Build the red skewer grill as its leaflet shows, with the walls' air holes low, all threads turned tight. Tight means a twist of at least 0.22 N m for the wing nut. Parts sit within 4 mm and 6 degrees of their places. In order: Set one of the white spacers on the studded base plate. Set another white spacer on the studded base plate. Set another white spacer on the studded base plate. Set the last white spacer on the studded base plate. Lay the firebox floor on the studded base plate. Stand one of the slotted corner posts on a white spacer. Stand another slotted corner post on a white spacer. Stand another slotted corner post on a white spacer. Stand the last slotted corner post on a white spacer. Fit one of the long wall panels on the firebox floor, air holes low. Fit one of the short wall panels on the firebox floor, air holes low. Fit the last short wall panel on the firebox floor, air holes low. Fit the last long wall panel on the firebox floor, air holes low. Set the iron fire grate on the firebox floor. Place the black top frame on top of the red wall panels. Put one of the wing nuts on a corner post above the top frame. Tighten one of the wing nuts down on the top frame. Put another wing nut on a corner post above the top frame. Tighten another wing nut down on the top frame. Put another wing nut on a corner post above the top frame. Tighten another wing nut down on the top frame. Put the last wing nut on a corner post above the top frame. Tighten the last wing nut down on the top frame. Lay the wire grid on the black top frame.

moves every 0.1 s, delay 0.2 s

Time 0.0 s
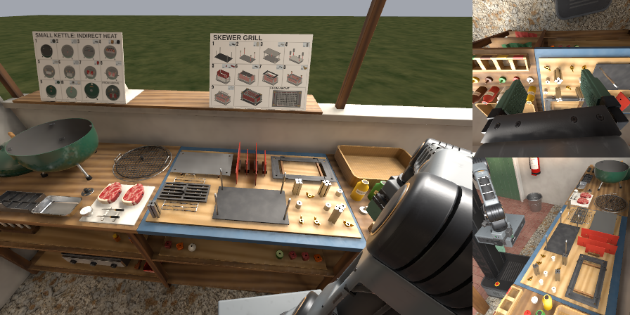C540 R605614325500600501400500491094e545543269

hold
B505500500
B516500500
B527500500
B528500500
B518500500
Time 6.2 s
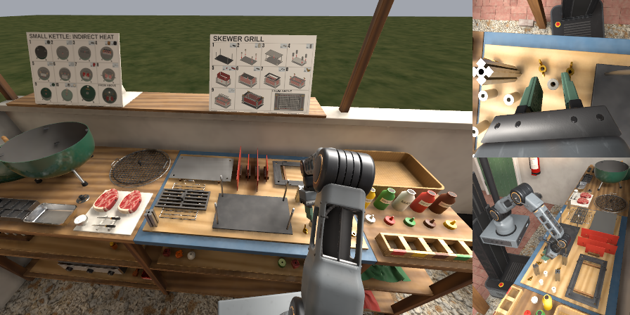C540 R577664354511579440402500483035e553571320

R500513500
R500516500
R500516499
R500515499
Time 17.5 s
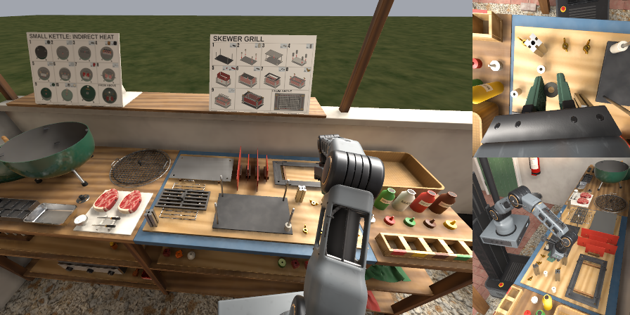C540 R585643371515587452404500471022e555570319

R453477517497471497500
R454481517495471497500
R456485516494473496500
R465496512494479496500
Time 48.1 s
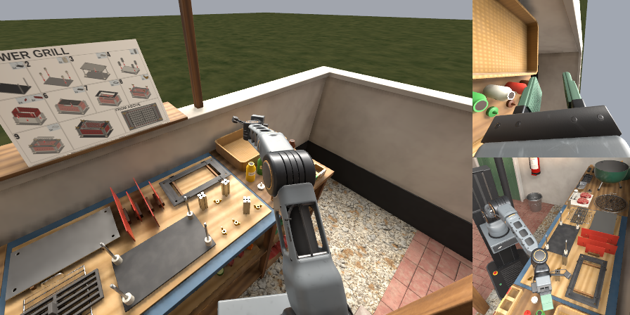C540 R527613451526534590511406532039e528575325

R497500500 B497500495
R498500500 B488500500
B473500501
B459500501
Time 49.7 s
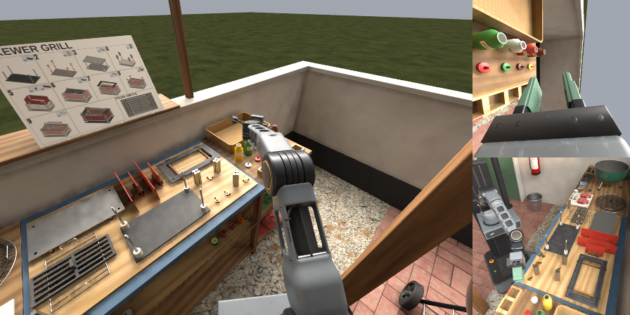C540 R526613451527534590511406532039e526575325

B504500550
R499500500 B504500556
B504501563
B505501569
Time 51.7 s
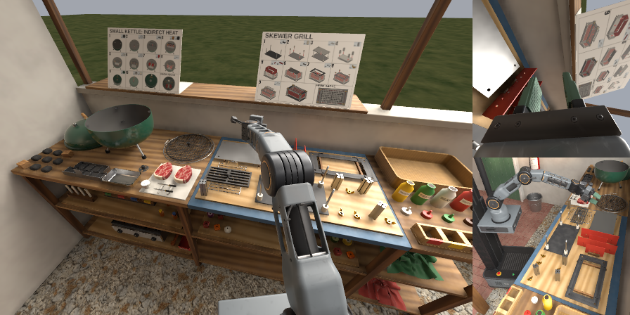C540 R525613451527534590510406532039e525575325

R502500500 B501501513
R502500499
R501500500
hold
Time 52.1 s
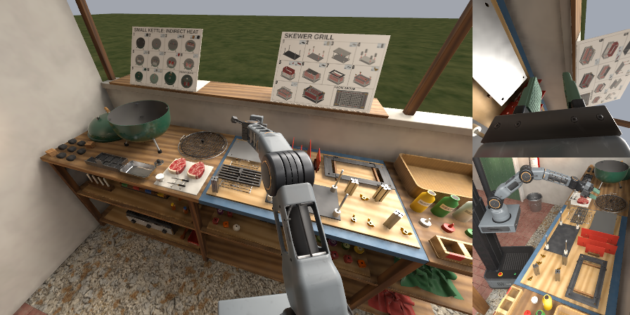C540 R526613451527534590510406532039e526575325

hold
hold
R501510500500500500540 B500500500
R502522500500500500540
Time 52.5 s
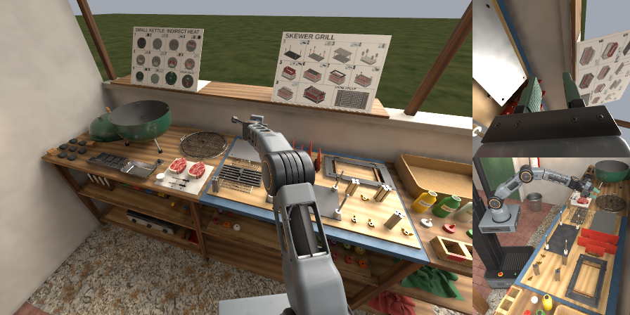C540 R526613451527534590511406532039e526575325

R502537501500500500540
R502547501500501500540
R503554501500501500540
R503555500500500500540
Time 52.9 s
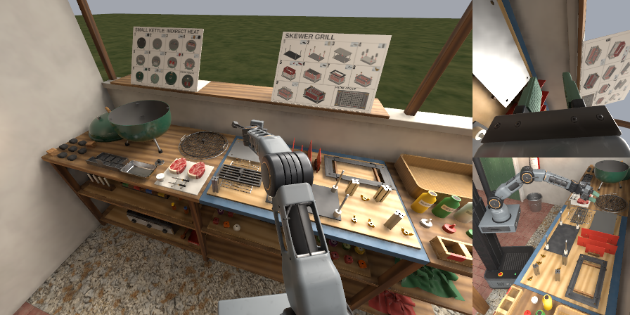C540 R527627451527534590511406532051e526580328

R503555500500500500533
R502552500
R501542500
R501529500
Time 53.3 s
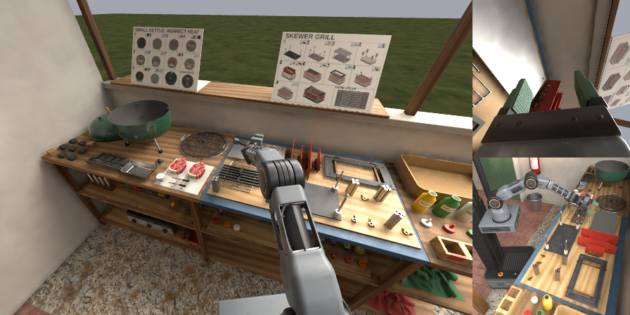C540 R528648452528534590511406532083e526592334

R501515500
R500505500
hold
hold
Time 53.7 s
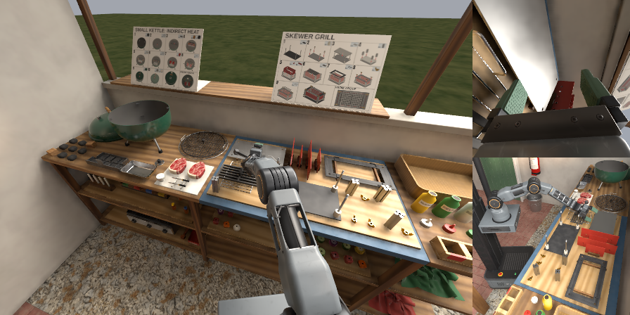C540 R529659452528534590511406532093e526597336

R500506501498501500500
R500511502496501501500
R501511504499500501500
R502507506502500499500
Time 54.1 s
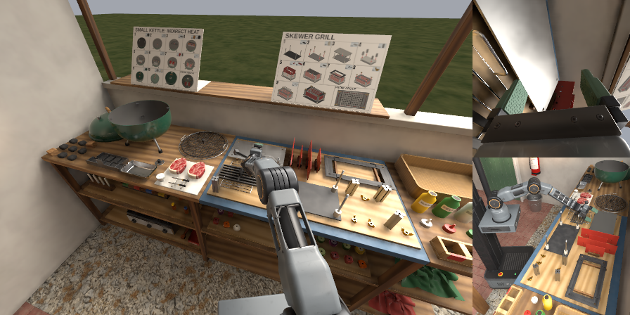C540 R529661452528536589511407534093e525599336

R503504507503500499500
R502501508503500499500
R503499507505500499500
R502500505506500498500
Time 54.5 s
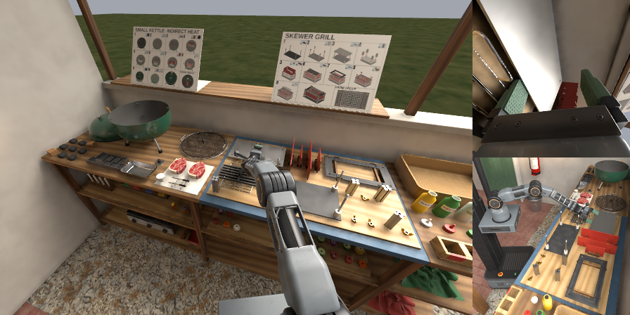C540 R529664454528534590511406532093e526604337

R502499505506500498500
R502499506506500498500
R502498508506500498500
R503498509506500498500
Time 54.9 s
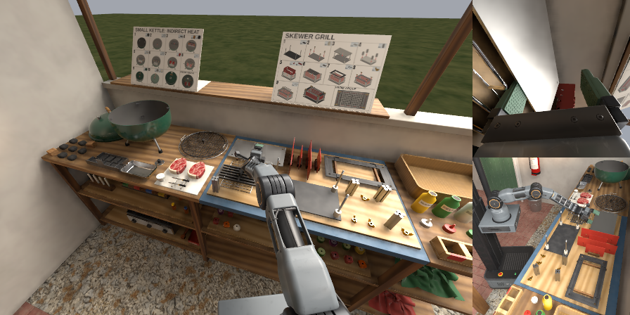C540 R530664457529526592508403525094e526609338

R504499510505500499500
R504499511504500499500
R504499511504500499500
R503499510504500498500
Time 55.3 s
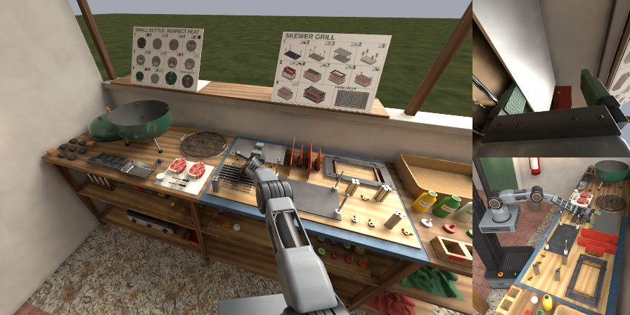C540 R531663461530518594506402517094e527617339

R502499507503500499500
hold
hold
hold
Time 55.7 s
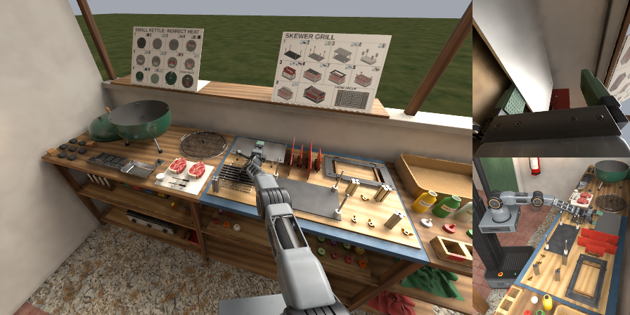C540 R533663464530513594505401513094e527624339

R500499500500500500460
R500499500500500500460
R500499500500500500460
R500500500500500500460
R500500500500500500460
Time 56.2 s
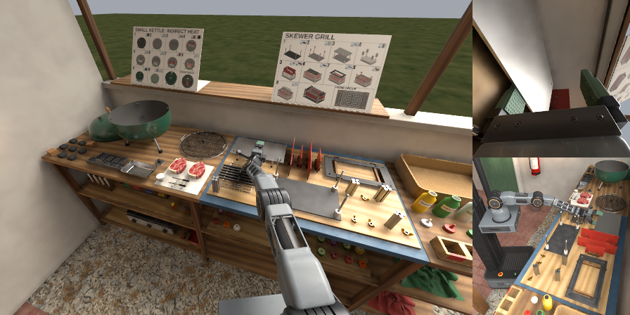C540 R532663464530513594504401513083e527624339

R500499500500500500460
R500499500501500500460
R500499500501500500460
R500500500500500500460
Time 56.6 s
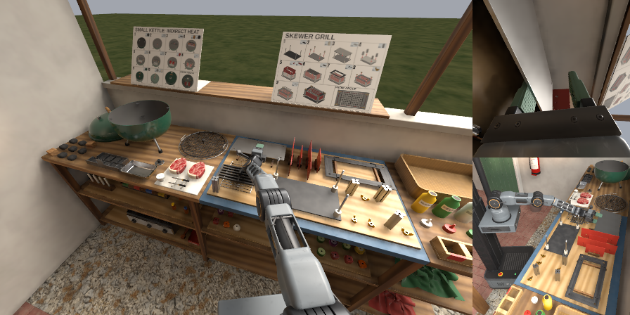C540 R532663464530513594504401512047e527624339

R500499500500500500461
hold
hold
hold
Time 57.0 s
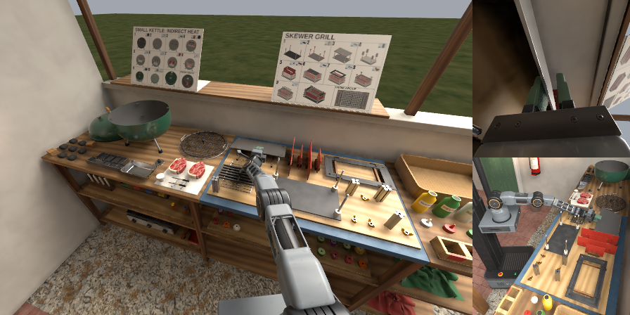C540 R532663464530513594504401512011e527624339

hold
R500495500
hold
hold
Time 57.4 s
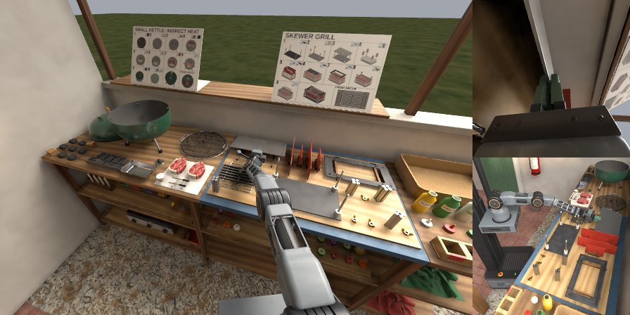C540 R532663464530514594505401514004e527623339

hold
hold
R500497500
R500496500
hold
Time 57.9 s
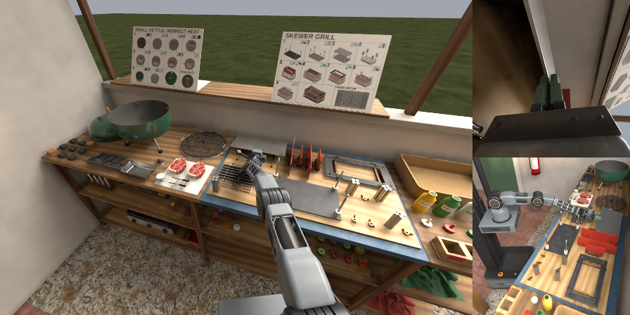C540 R532663464530515594505401514004e527623339

hold
hold
R500490500
R500481500
R501468499
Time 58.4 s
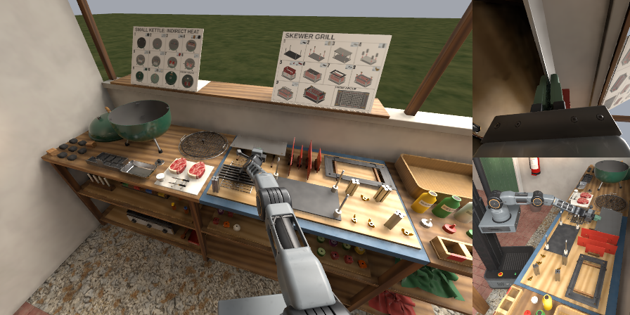C540 R533663464530515594505401514004e527621339

R502460496503500500500
R504451491
R507451484
R511453476503500499500
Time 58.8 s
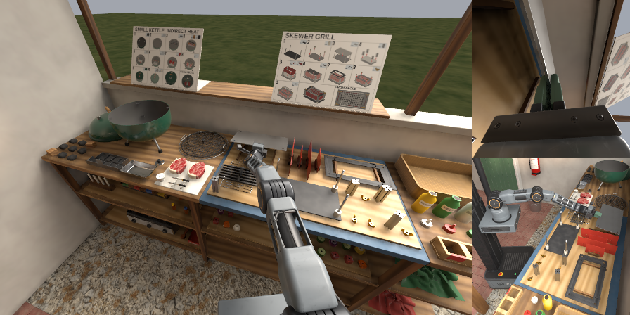C540 R533649463530514594505401513004e528605338

R514459469
R518466463503501500500
R520473460503501500500
R521480457504501499500
